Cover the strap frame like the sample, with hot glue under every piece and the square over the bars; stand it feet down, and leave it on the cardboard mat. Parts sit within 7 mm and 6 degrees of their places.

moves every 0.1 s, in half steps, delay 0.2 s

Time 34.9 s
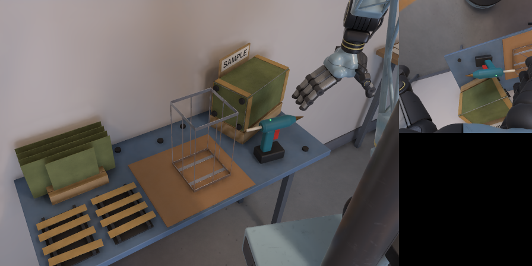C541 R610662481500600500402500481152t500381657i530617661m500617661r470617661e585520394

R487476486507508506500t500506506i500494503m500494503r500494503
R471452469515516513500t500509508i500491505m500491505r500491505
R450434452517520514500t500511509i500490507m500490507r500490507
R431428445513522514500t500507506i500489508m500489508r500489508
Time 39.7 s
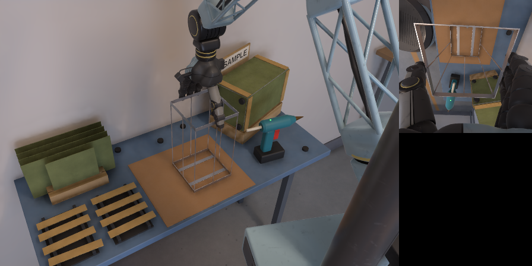C541 R507672482500600500447500585152t500409676i530588679m500589679r470589678e549531401

Ri500483504m500483504r500483504
Ri500484504m500484504
hold
R503494503498500505500
R514474507490502518500
R524462513486506526500
R531466515484508532500
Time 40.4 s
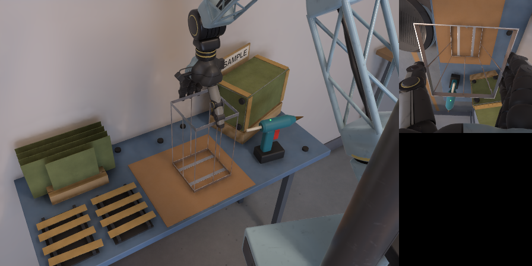C541 R507672482499600499447501585152t500407676i530586679m500587679r470587678e550531401

R527482512482512532500
R525494506483514534500
R526502504484518533500
R528508498484520533500
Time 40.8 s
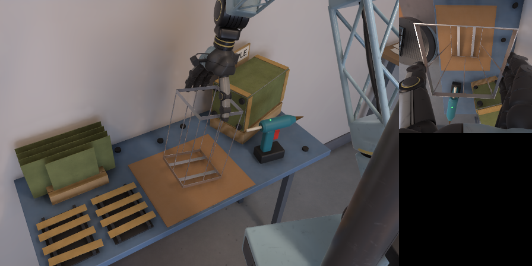C541 R512666484479597488452500588152t500407676i530587679m500587679r470587678e563530406

R527516492485522535500
R528522489488524536500
R530526484490526535500
R530532478490526537500
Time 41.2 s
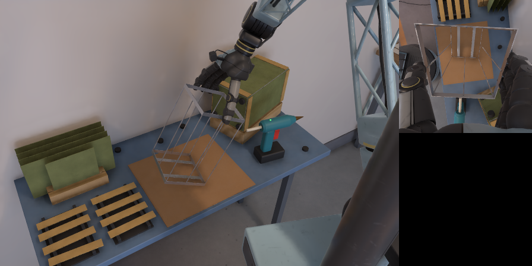C541 R517669483452586483467500594152t500407676i530586679m500587679r470587678e578531414

R528540474490526537500e567524536
R527550472493526538500e569534546
R524558470495526537500
R524562470498526538500
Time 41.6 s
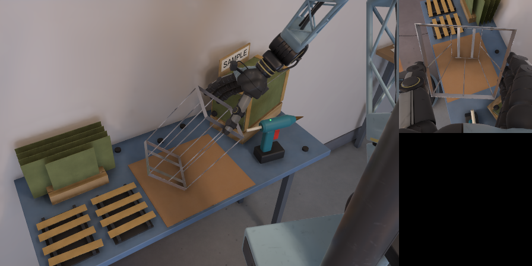C541 R522675480432572488483500598152t500407676i530586679m500587679r470587678e588534418

R523566468498524538500e579576572
R518572468499524538500e554592581
R514574472503522536500e527600584
R512570477503518531500e513604582
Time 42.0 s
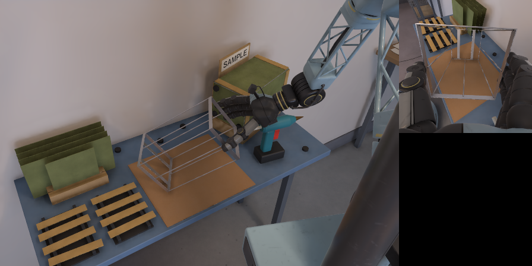C541 R527689473413548503503500600152t500407676i530586679m500587679r470587678e606550435

R511566482503514527500e516606574
R510562484504512524500e529612564
R510562489504510524500
R508562490504508524500
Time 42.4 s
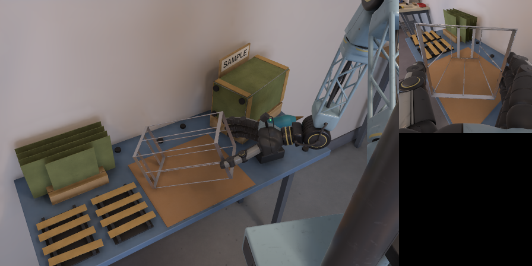C541 R529704468405528515516500599152t500407676i530587679m500587679r470587678e610573451

R508562494506508524500
R507562497505506522500
R506564499505504522500
R504552500504504518500
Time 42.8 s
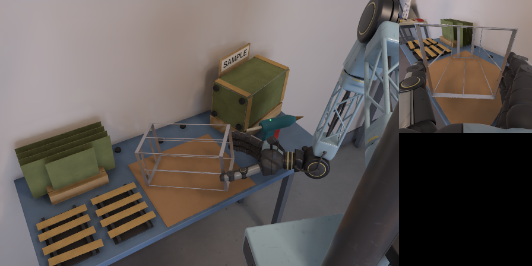C541 R531715467403512521521500598152t500407676i530587679m500587679r470587678e618593459

R503528501
Rt500515505i500493502m500493502r500492502
R499500498499500498500t500501500i500500501m500500501r500500501
Rt500499500i500501500m500501500r500501500
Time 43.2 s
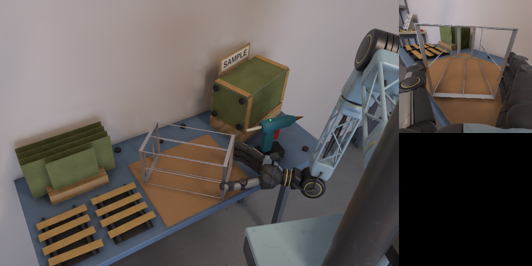C541 R532726467403499523523500597152t500407676i530587679m500587679r470587678e624614463

R500500500t500499500
Ri500500501m500500501r500500501
Rt500500499i500501500m500501500r500501500
Rt500497497i500505498m500505498r500505498
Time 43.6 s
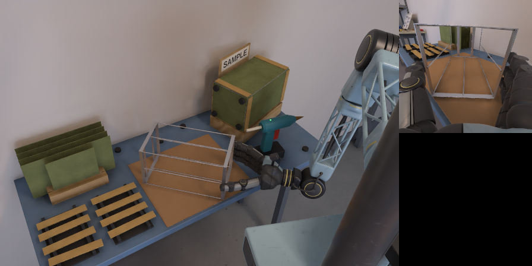C541 R532726467403499523523500597152t500404675i530589678m500589678r470589678e624613463

Rt500492494i500508495m500508495r500509495
Rt500491495i500509495m500509495r500509495
Rt500495497
Rt500499500
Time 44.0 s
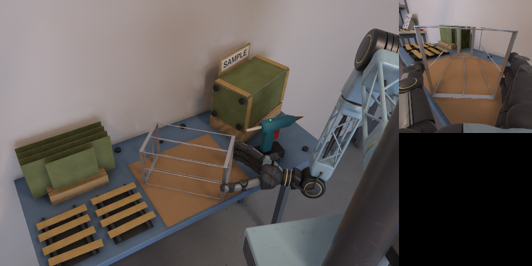C541 R532726467403500523523500597152t500402672i530593677m500593677r470593676e624613463

hold
Rt500501501
hold
R512500497
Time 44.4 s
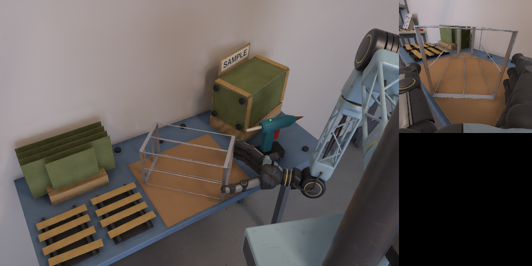C541 R532726467403500523523500597152t500397670i530599673m500599673r470599673e624613463

R532500492
R552494488e525488491
R565484484e529478487
R553484487
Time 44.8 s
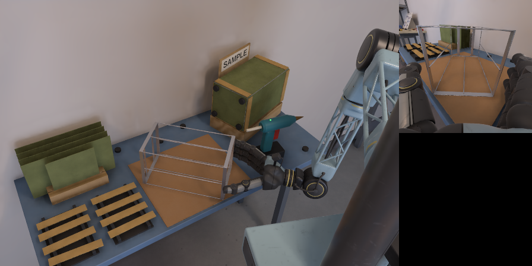C541 R535726466403500523523500597152t500398670i530599673m500599673r470599673e626613462

R528492494
hold
hold
hold
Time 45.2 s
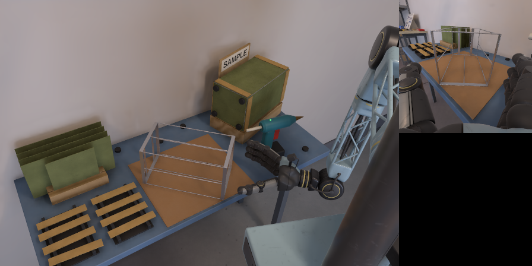C541 R546723464403500523523500597152t500398670i530599673m500599673r470600673e631609460

R523492479494516505500t500505503i500496503m500495503r500496503
R549488458489534509500t500508505i500492505m500491505r500493505
R581504455489544509500t500511505i500489504m500489504r500490505e595550468
R596522474494544507500t500512503i500488502m500488502r500488503e595564463
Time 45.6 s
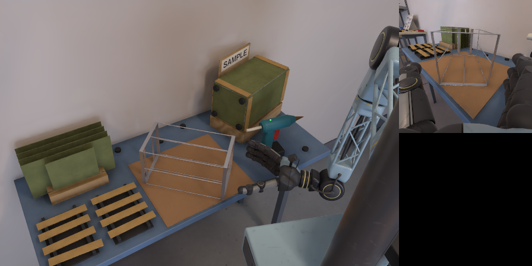C541 R547723462404499527527502596152t500399671i530599674m500599674r470599673e634610459

R588514526502546504500t500511502i500489501m500489501r500488501
R577490573506548499500t500504500i500490500m500490500r500489500
R567476584504550494500t500496500i500490500m500490500r500490500
R563472572500556489500t500496500i500489500m500490500r500490500
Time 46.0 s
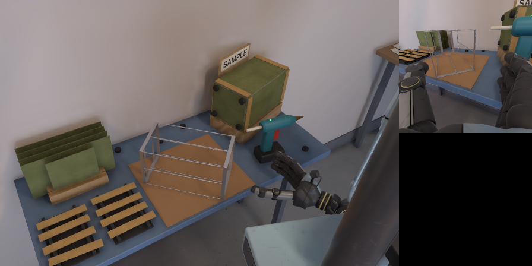C541 R566724460418496557557508582148t500412676i530584678m500584678r470585678e653620451

R547480551493560485500t500501500i500489500m500490500r500489500e560496458
R526492534487560482500t500507500i500489500m500489500r500489500e578528445
R512498517488540488500t500510500i500489500m500489500r500489500e560530458
R504498505494516496500t500511500i500489500m500488500r500489500e525512482
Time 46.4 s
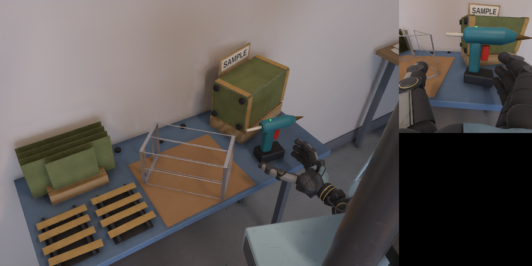C541 R581720476451503587587502549136t500411676i530569678m500570678r470570678e669619440

Rt500511500i500488500m500488500r500488500
Rt500512500i500488500m500488500r500488500
Rt500512499i500488500m500489500r500488500
Rt500512499i500495500m500495500r500495500
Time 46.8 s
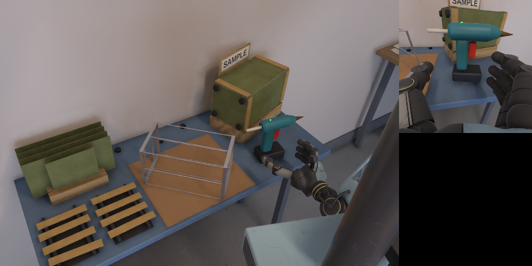C541 R582720478463509592593500537109t500424676i530556678m500556678r470557678e672621438

Rt500512499i500495500m500495500r500495500
Rt500512500i500497500r500496500
Rt500513500m500497500
Rt500513500
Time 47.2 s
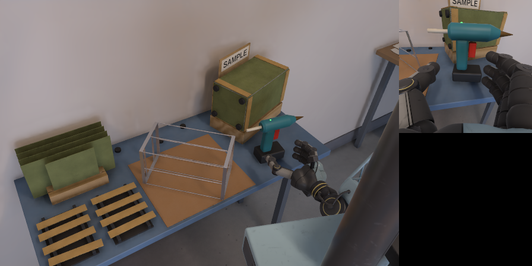C541 R582720478463509592593500537090t500435676i530548678m500548678r470549678e672621438

Rt500501500i500498500
Rt500503500i500497500m500497500r500497500
R499500503t500502500i500499500m500499500r500499500
R487506534500502500500t500505500i500501500
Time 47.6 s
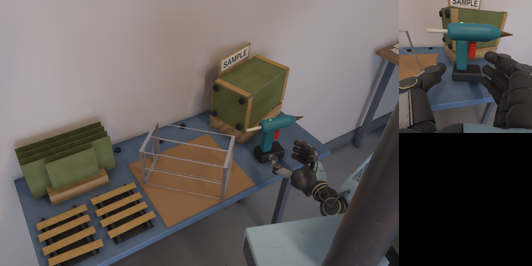C541 R582720478463509592593500537075t500447676i530545678m500546678r470545678e672621438

R471512572500504500500t500505500i500501500r500501500
R464514586t500503500i500499500m500499500r500499500
R470510575t500502500i500501500m500501500r500501500e472504521
R477504556
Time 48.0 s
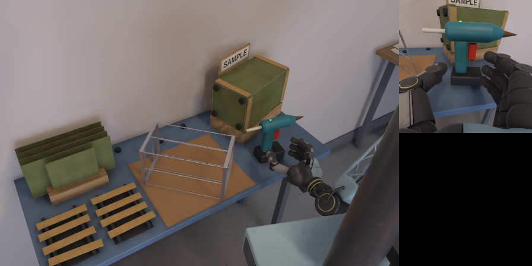C541 R578721488464508593593501536070t500451676i530545678m500544678r470544678e667621443

R484502542i500501500
R489502529t500501500
R494502516
R497500508
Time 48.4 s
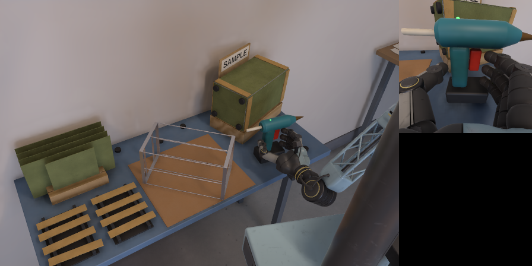C541 R574723500464508593593501536070t500452676i530545678m500545678r470545678e663621445

hold
hold
Rt500501500i500499500m500499500r500499500
Rt500505500i500495500m500495500r500495500
